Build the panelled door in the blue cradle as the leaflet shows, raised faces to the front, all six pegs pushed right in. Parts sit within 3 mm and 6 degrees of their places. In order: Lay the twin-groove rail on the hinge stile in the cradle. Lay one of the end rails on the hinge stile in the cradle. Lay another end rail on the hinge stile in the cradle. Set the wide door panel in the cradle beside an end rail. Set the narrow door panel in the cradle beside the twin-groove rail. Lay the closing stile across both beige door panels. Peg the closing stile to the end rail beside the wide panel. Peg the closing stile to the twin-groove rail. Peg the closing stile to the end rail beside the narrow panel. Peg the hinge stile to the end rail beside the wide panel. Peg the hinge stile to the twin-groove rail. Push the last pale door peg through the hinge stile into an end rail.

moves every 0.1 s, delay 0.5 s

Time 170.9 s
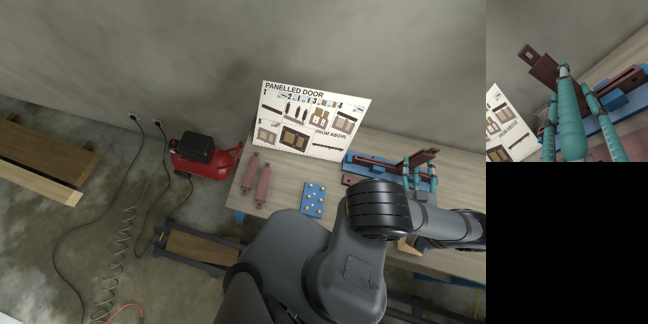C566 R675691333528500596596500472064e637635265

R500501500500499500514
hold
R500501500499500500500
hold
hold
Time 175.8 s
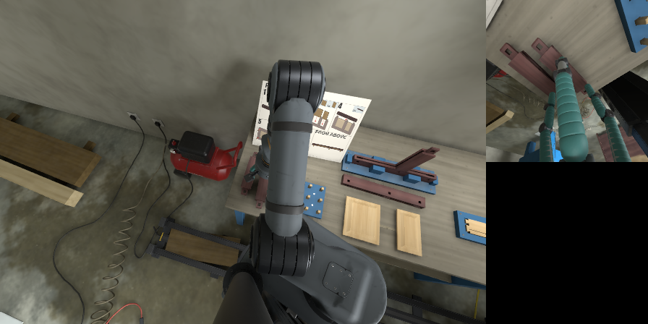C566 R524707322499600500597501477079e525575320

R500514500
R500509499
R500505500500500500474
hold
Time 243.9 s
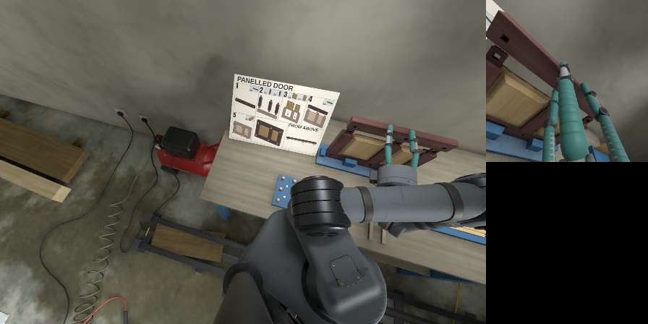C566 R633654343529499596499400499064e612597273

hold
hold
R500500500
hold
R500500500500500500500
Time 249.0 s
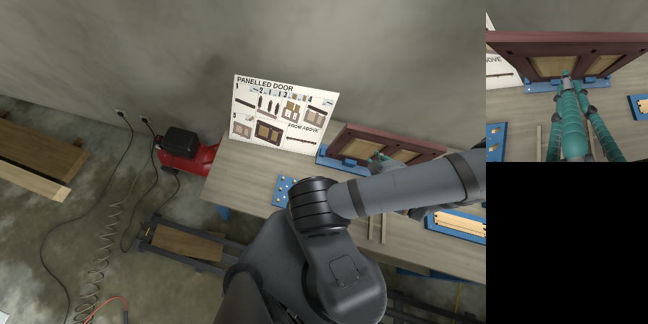C566 R622676330526573563588455515027e594564282

R479512499488528515500
R477513499489530513500
R474513499489531512500
R472513499490530510500
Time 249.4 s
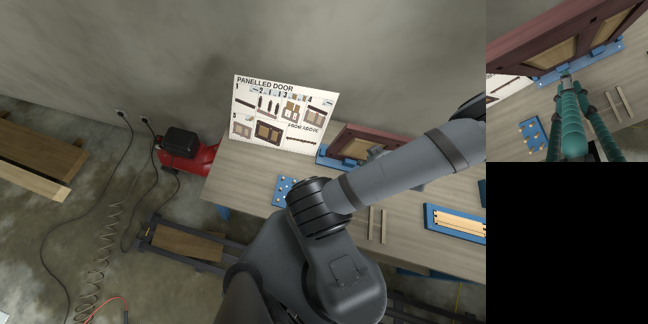C566 R615681329521589541598484486027e587558294

R472512500491529508500
R468512500492530506500
R464514500492532505500
R460515499492533503500
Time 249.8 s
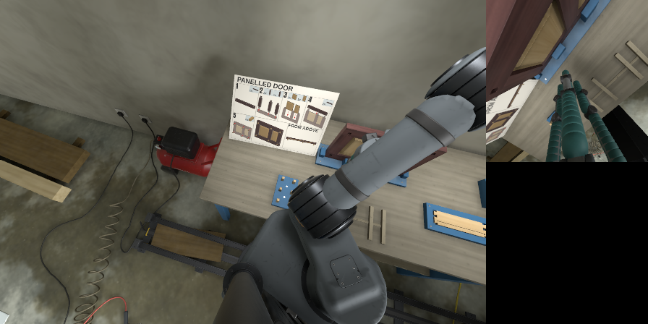C566 R605687329514597517584498445027e582558306

R458515499493533502500
R456517498495533501500
R454519496497533501500
R456520494497530501500
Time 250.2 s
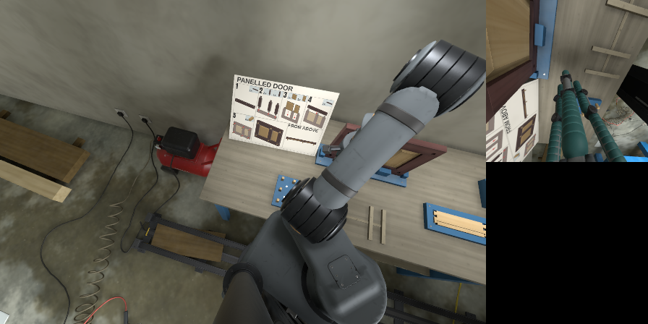C566 R591692329507600500550496414027e572564313

R462518493498526501500
R472515494499520501500
R482510494499513501500
R491505496500506501500
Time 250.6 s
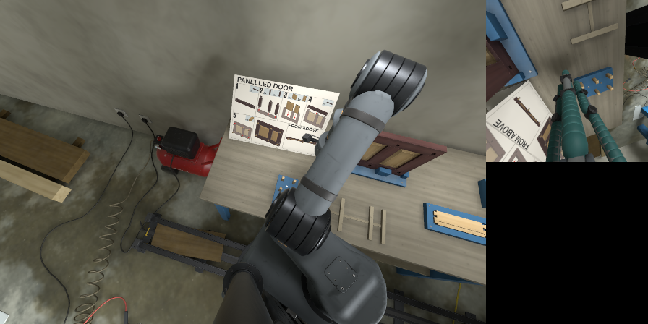C566 R572700328501599489502489401027e559572318

hold
R500500501500500500500
hold
hold
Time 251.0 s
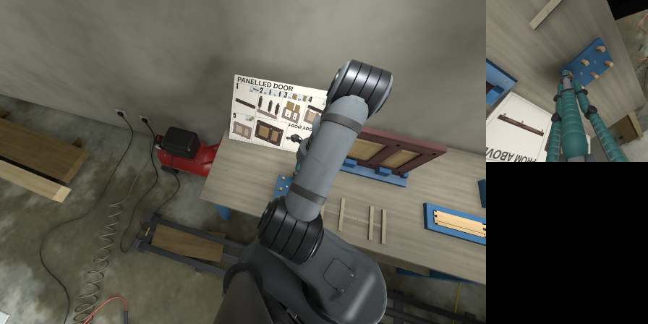C566 R559706325496599486472486405027e553577320

hold
hold
R500504500
R499509500
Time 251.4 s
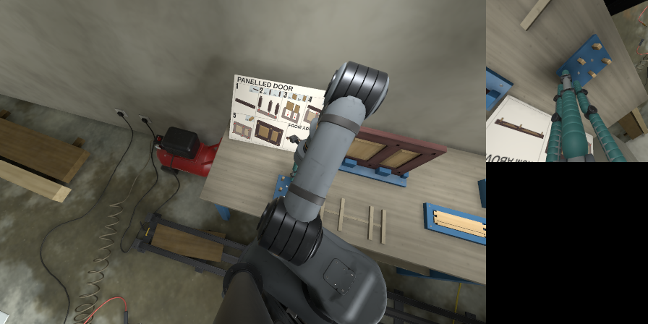C566 R558707325496599486471486405027e553578320

R499513500
R499515500
R500513500501500500500
R500509501501500500473
R500504500
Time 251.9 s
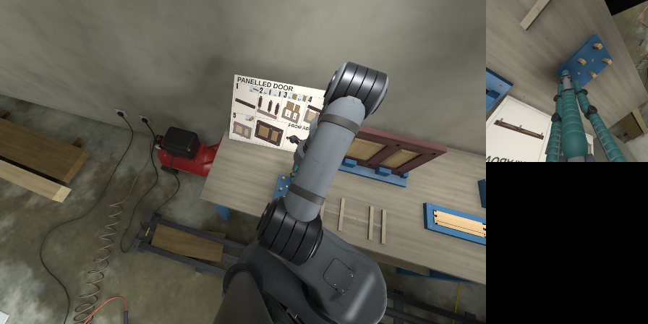C566 R558709325496599486471486405027e553579321

hold
hold
hold
hold
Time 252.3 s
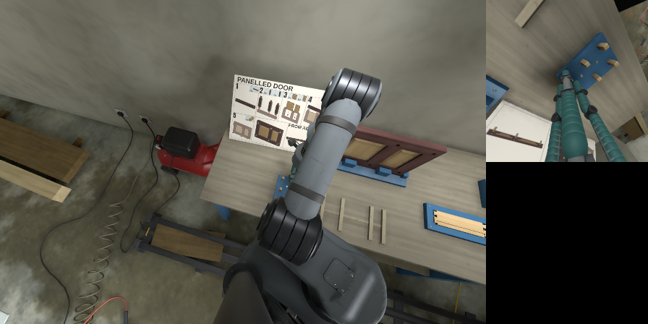C566 R558714325496599487471486405026e554584323

hold
hold
hold
hold
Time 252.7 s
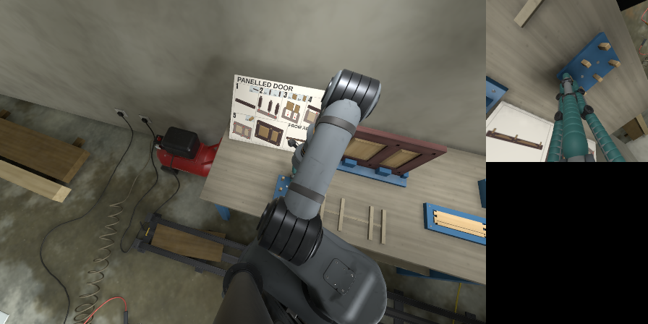C566 R558714326496599487471486405012e554584323

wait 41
Re504498506
hold
hold
R500499500e504498506
R500497500
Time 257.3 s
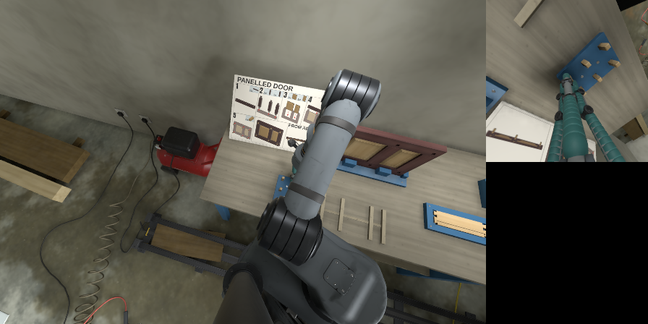C566 R558714325496599487471486405012e554584323

R500494501
R500490500
R504485503503499499500
R511482508508498497500
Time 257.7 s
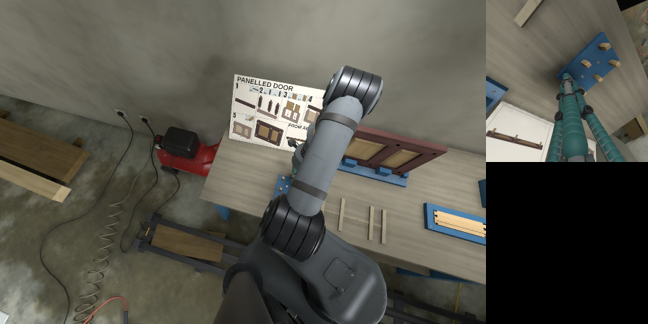C566 R558714325496599487471486405012e556583325

R520484514515497496500
R527486519523496495500
R530485521529496495500
R526482518532498498500
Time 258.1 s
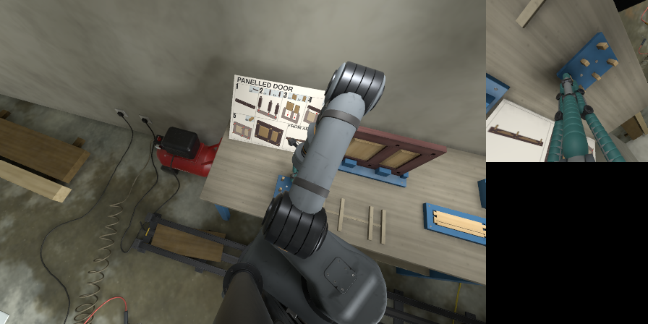C566 R558711326496599488471487405012e556579324

R520479514533500500500
R518477511533502502500
R520473509534504501500e530523438
R523470509534505499500
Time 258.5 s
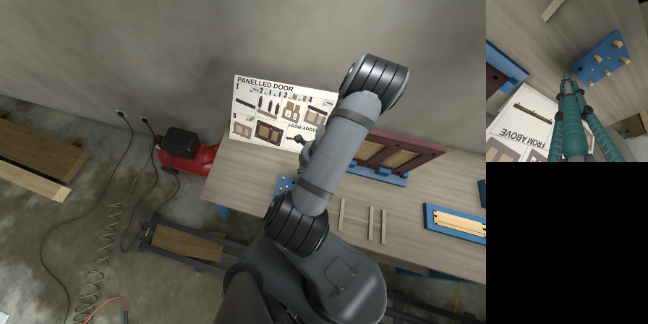C566 R568704332504599515476515404012e565573316

R527463507535505494500
R533459508534506490500
R533460507531506486500
R528462504527506484500
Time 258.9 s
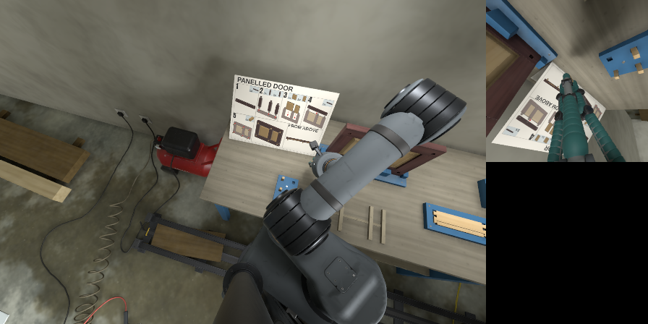C566 R577695338506581558475557422012e582578297

R520469501521505486500e514532487
R513480500514504490500e512525494
R507491500507502494500e507515497
R503498500
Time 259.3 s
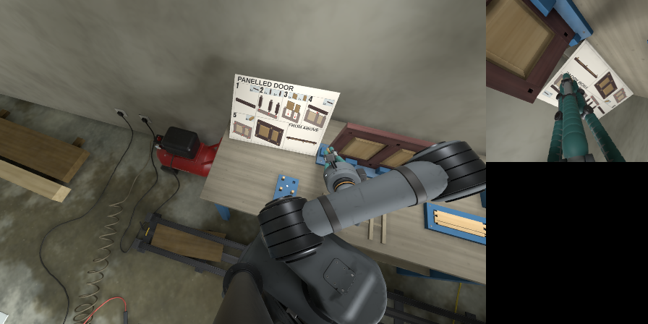C566 R590678342518544588480589460012e592592279

R500499500501500500500
hold
R500501500
hold
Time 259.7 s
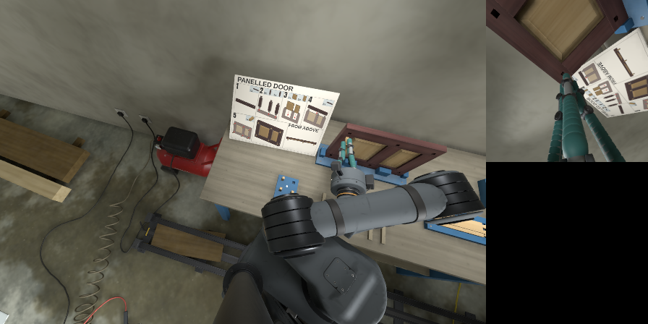C566 R598667342529515595495599486012e597602275

hold
hold
hold
hold
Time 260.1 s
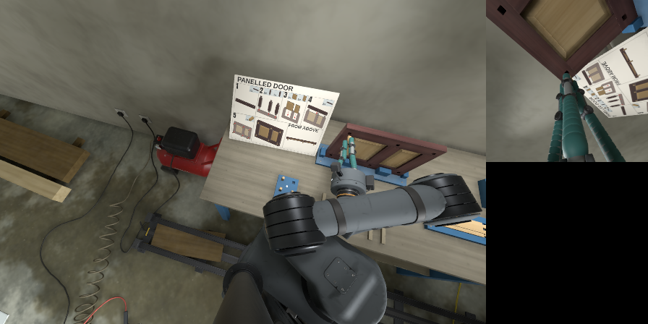C566 R598667342529514595496599487012e597602275

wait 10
R500500501
R501500501
R502500502499500500500
R501500504
R501500505499501500500
R501500505499501500500
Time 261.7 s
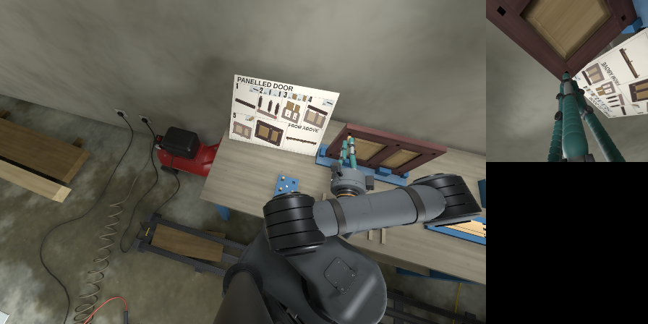C566 R598667342529514595496599487012e597602275

R502500505
R502500505
R502500505
R501500505
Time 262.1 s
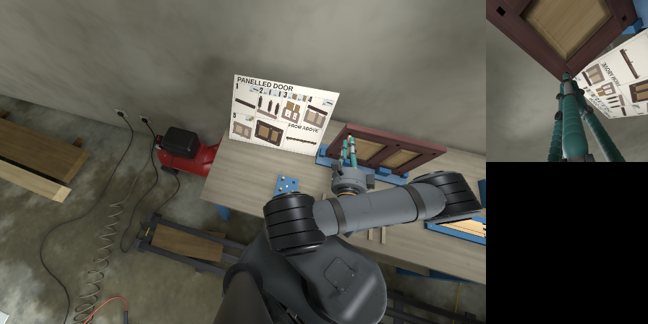C566 R598667343529515595496599486012e597601278

R501500505
R502500505
R502500506
R502500506
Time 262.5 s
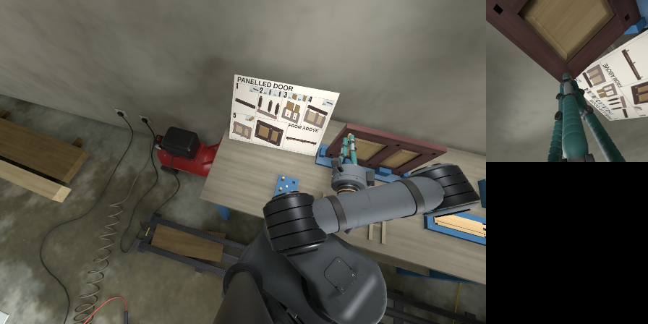C566 R599667346530516594496599485012e597600280

R502500505
R502500505
R502500505
R502500505
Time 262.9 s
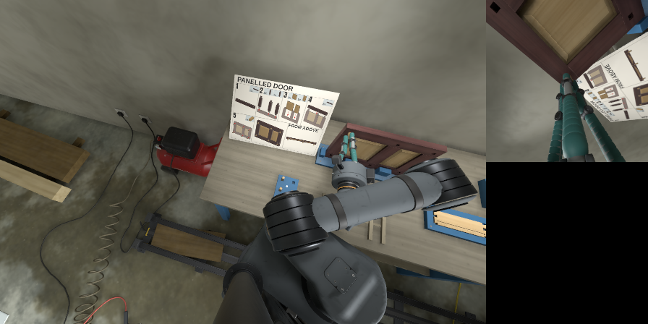C566 R600667348530515594496599485012e596600283

R502500505
R502500505
R502500505
R502500505
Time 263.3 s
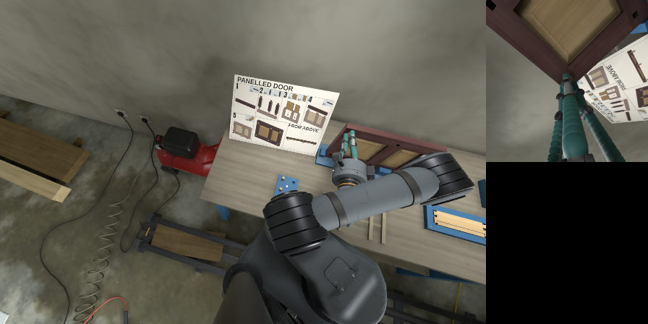C566 R601667350530515594496599485012e596600286

R501500504
R501500504
hold
hold
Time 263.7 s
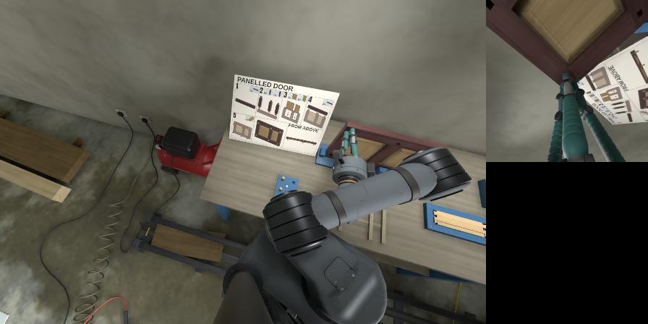C566 R601667352530515594496599485012e595599288

hold
hold
hold
hold
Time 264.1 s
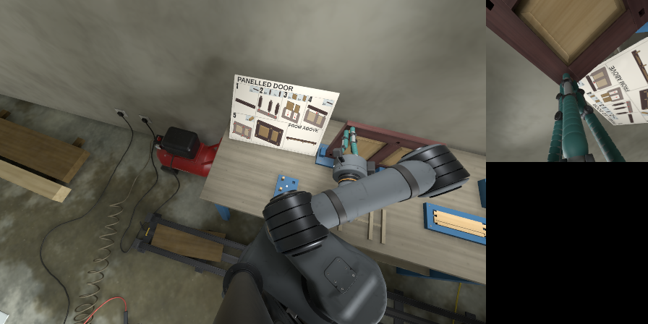C566 R602667353530516594495599485012e595599290

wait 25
R501501502
R500501501
R500500498
R499500496
R499500495
R499500496500500500511
hold
hold
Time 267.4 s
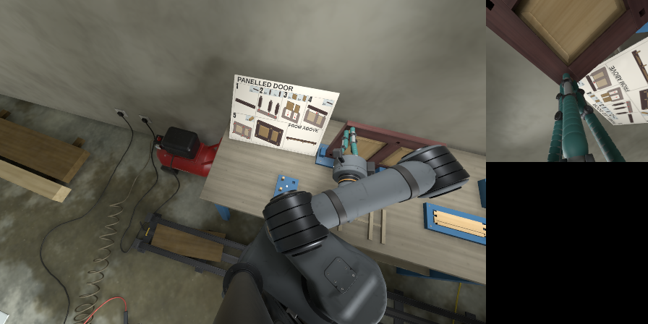C566 R601667353530515594496599485012e595599288

R500500500
hold
R499500498
R498500496500500500504
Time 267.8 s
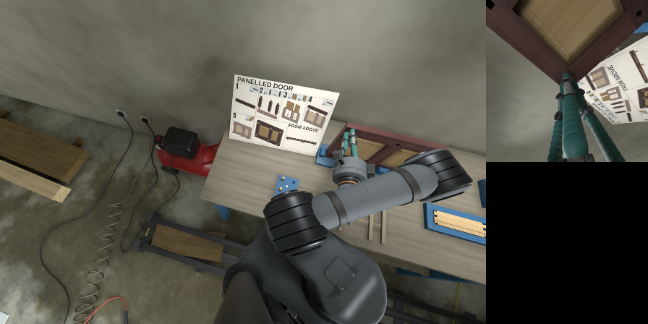C566 R601667351530515594496599485018e596600287

R496501491499499500500
R494502487497499500500
R490507484492497500500
R484514485485493499500e492477485
